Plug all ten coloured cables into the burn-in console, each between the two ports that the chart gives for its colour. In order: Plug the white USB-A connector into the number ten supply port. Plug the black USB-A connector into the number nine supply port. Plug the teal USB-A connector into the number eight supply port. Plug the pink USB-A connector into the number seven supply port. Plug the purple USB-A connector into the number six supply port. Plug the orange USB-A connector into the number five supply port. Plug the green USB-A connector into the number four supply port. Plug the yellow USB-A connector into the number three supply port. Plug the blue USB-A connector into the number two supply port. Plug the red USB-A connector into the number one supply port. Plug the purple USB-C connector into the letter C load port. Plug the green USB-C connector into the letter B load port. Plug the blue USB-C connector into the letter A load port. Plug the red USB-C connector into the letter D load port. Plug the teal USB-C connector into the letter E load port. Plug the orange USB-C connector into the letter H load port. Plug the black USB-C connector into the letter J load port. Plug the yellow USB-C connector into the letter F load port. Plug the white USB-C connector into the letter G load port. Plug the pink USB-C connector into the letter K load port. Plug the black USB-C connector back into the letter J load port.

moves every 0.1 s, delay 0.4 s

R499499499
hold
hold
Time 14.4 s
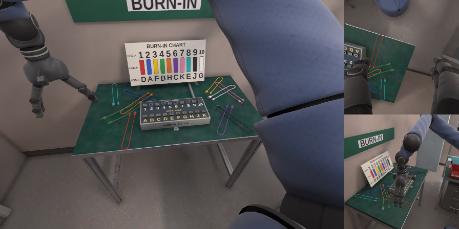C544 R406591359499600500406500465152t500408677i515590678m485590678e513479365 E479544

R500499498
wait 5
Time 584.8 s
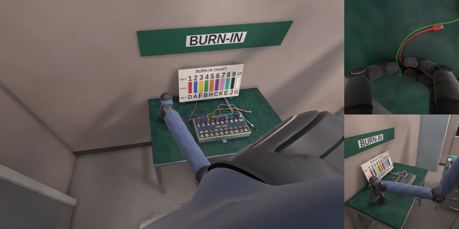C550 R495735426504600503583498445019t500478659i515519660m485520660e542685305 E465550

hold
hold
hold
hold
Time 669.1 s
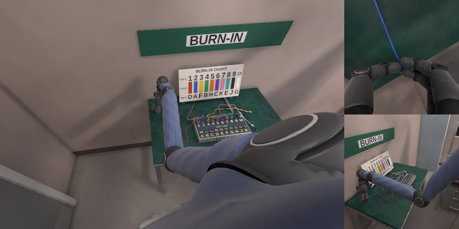C550 R475721446482598496444487418000t500487658i515506659m485512662e507674319 E465550

R511484487517534509500
R512488486517530511500
R513490486517527513500e566504483
R513491486517525514500
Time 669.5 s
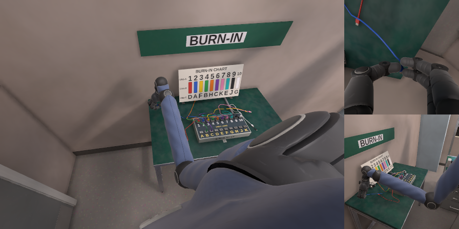C550 R477707444488595529405497469000t500487658i515506659m485512662e531684306 E465550

R513492485519525516500
R516492483523526522500e547499473
R520492480526526528500e519509441
R521492477527523531500e510510426
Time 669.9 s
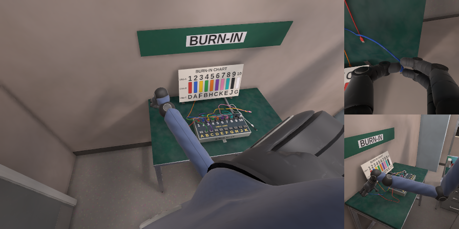C550 R482702440491583555402483509000t500487658i515506659m485512662e561685301 E465550

R521491479527519532500e513505430
R521492480524514534500e519499439
R522494482522509536500e523496449
R523494482520505538500e526493456
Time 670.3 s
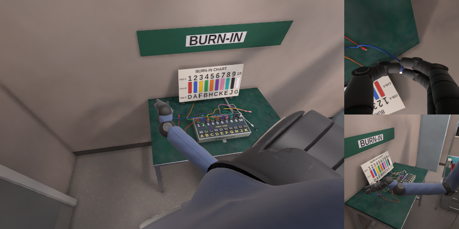C550 R489698433492557582423444532000t500487658i515506659m485512662e574686282 E465550

R524494481518501539500
R525493479514498541500
R527493478509495542500
R529494478505494542500
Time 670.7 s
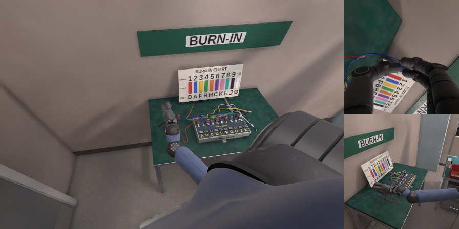C550 R497694427488523597468407518000t500487658i515506659m485512662e582685260 E465550

R532496478499494543500
R535497477494494544500
R540499475489496543500e517484462
R544502474485499542500e515483459
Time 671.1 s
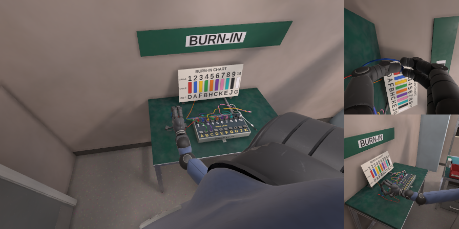C550 R508690418480498598528404503000t500487658i515506658m485512662e591681245 E465550

R548509475483502539500e510483459
R550516477483505534500e508483462
R546524480486505526500
R538532483490505518500
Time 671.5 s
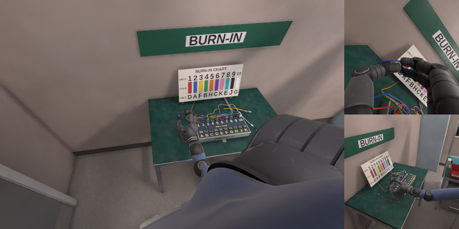C550 R524690408477496597579441516000t500487658i515506658m485512662e598675228 E465550

R527535487494503510500
R515533491498502505500
R506525495
R501516498
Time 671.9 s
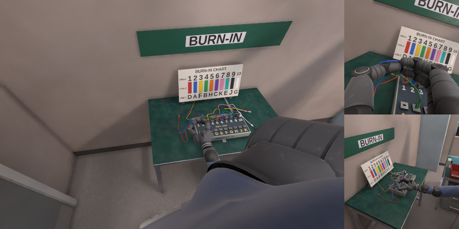C550 R544699400482509598597487519000t500487658i515506658m485512662e600668215 E465550

R499507499
R499502499499500499500
hold
hold
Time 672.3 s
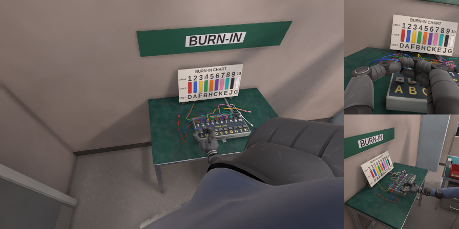C550 R550712396483510598598494517000t500487658i515506658m485512662e599668213 E465550

R499499500
hold
hold
R498500501
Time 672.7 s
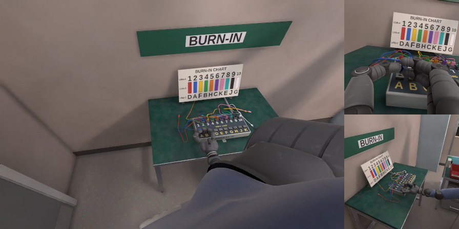C550 R550713396484511598598494517000t500487658i515506658m485512662e599668213 E465550

hold
hold
hold
R499499499500501500500
R498500499501505499500
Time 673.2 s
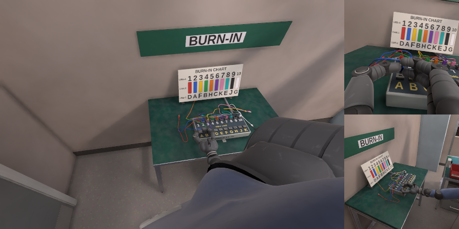C550 R550713396484511598598494517000t500487658i515506658m485512662e598668213 E465550

R497501498501509497500
R497502498501511496500
R497501499502511496500e469511499
R497502499502511497500e479509504
R497501499502510497500e487507508
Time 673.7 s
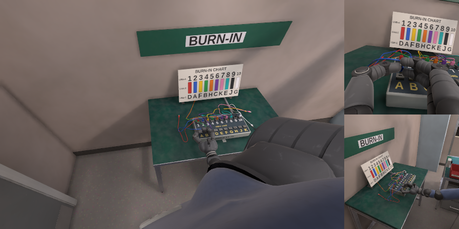C550 R549714396488511599599493513000t500487658i515506658m485512662e592670212 E465550

R499501500
R500501501
hold
R499499498
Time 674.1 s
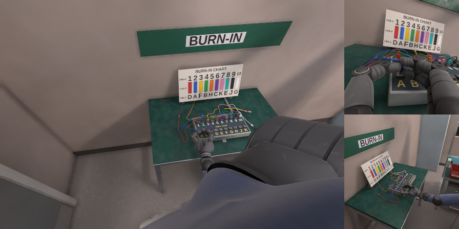C550 R550715396504509600599488497000t500487658i515506658m485512662e583674213 E465550

hold
hold
hold
hold
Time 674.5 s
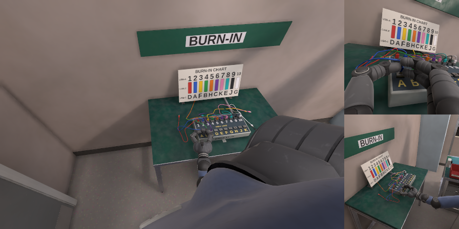C550 R549715396507508599599486494000t500488658i515506658m485512662e582675213 E465550

hold
R499499500
hold
R499499501
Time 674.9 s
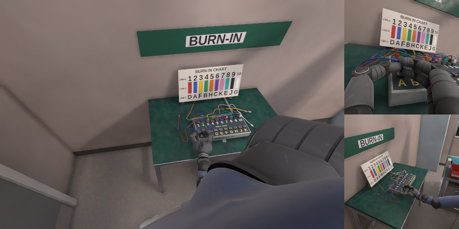C550 R549715396507508599599486494000t500488658i515506658m485513662e582675213 E465550

hold
R499500500
hold
R499499499500499500500
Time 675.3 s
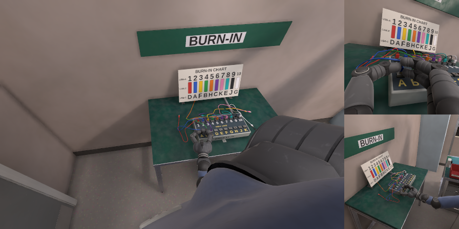C550 R549715396507508599599486494000t500488658i515506658m485513662e582675213 E465550

R499499499501499500500
R499500499502499501500
R498500499501501502500
R498500499500502502500
